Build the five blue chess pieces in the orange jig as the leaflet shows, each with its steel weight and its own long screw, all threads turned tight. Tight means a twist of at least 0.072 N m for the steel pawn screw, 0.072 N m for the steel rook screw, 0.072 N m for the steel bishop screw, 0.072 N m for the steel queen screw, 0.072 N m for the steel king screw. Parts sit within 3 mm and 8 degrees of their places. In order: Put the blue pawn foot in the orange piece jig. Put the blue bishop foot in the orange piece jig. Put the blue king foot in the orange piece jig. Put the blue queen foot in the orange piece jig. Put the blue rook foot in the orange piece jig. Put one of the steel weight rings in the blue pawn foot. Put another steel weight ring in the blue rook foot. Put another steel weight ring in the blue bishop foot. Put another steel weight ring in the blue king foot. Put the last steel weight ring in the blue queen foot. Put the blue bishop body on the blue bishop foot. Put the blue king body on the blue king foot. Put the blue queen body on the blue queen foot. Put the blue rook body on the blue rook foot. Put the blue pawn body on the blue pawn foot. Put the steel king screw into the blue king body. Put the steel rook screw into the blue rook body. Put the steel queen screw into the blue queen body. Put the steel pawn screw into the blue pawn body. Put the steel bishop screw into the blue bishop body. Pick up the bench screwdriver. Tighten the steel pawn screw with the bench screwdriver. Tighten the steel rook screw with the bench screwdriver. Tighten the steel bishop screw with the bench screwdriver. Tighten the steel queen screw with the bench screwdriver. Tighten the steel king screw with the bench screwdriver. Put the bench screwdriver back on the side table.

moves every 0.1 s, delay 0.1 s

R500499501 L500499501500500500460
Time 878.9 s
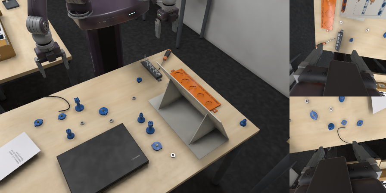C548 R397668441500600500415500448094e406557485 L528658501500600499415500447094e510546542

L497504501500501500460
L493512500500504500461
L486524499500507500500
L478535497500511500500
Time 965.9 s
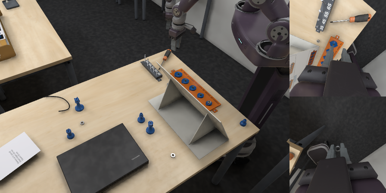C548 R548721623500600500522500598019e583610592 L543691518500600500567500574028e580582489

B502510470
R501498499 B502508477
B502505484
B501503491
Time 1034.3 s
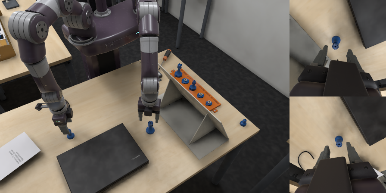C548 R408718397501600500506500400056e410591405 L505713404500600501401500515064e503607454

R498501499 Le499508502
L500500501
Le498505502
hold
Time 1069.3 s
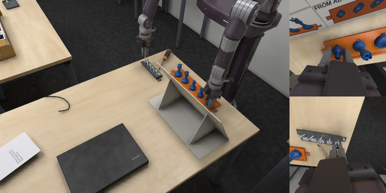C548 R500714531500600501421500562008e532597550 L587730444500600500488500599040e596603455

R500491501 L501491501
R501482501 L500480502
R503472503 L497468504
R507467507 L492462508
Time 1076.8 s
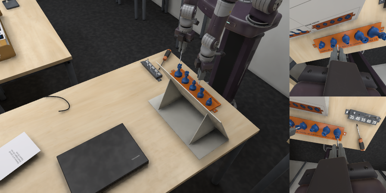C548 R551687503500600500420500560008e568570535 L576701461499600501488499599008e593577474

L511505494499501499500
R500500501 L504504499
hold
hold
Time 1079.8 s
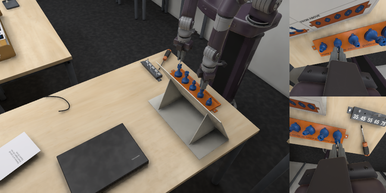C548 R551704504500600500420500560008e564584529 L578716459500600500489500599008e589590469

R501514501 L501503502
R501509501500500500500
R500504501
hold
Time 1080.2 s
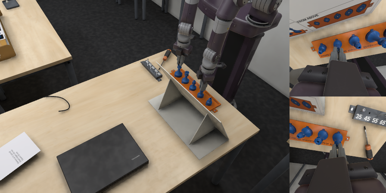C548 R551710504500600500420500560008e564588527 L578717459500600500489500599008e589591469

hold
R500501501500500500510 L500500501500500500510
hold
hold
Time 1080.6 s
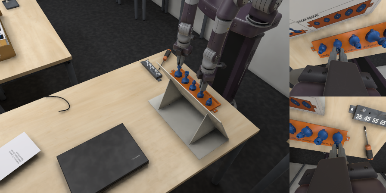C548 R551710504500600500420500560017e563588527 L578717459500600500489500599018e589591469

hold
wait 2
R498495502 L500491500
R494490504 L500481501
R483490508 L501478501
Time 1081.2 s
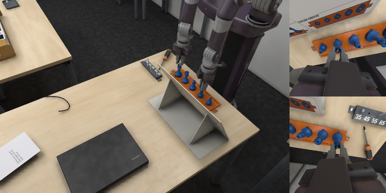C548 R550708504500600500420500560018e563586528 L578714459500600500489500599018e590588469

R471494513500499500500 L501481502
R459498516 L500489501
R452499518500499500500
R449500520500498500500
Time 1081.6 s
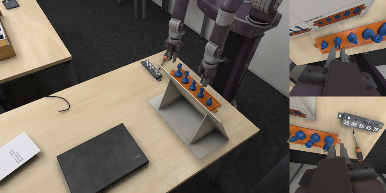C548 R534707510501600500419501559018e553586534 L578709459499600500489500599018e592584470

R448500521
R449499520500499501500
R452499519500499501500
R459501517500498501500
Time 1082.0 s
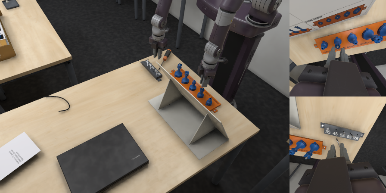C548 R513707518501600500418501557018e541590542 L578709459500600500489500599018e592584470

R468503513 L501499501
R481506507
R492508504
R498505502
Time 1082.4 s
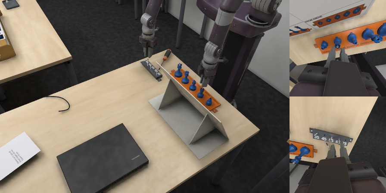C548 R504710522501600500417501556018e536594545 L578709459500600500489500599018e592584470

hold
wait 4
R501499500
hold
R501499500
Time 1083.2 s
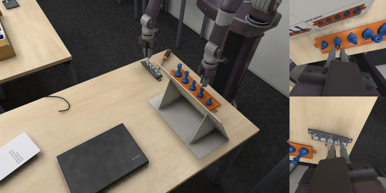C548 R504710522500600500417500556018e536595545 L578709459500600500489500599018e592584470

hold
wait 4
R501506503
R502512505
R502515504
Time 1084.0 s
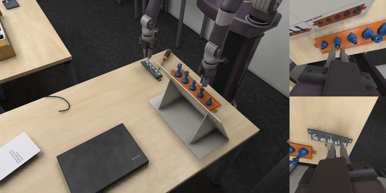C548 R504712523500600500417500556018e535597545 L578709459500600500489500599018e592584470

R501514502
R501509501
hold
hold
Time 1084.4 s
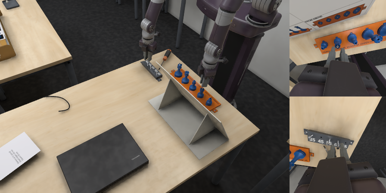C548 R504717523500600500417500556018e534600545 L578709459500600500489500599018e592584470

hold
hold
R500498501500500500482
hold
hold
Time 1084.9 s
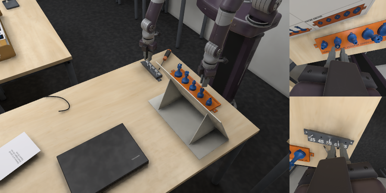C548 R504716523500600500417500556008e534600545 L578709459500600500489500599018e592584470

hold
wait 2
R501491500 L493500506
R501481501 L483501513
R500469505 L469502523500501500500
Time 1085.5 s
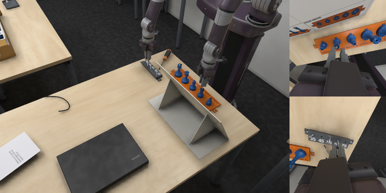C548 R504713523500600500417500556008e535597545 L575710461500600500489500599018e589584473

R498461511 L459503529
R496459521 L455503533500501500500
R494462530 L454503534500502500500
R494466533501500500500 L453504534
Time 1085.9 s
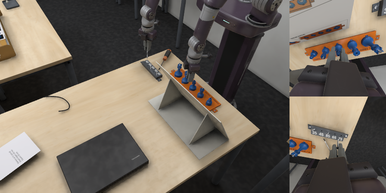C548 R503697531500600499417500556008e537582552 L556711474501600500491500600018e580588484

R494469531 L452504535500502501500
R496478522 L453504534
R498486514 L453503533
R500493507 L453503533501501501500
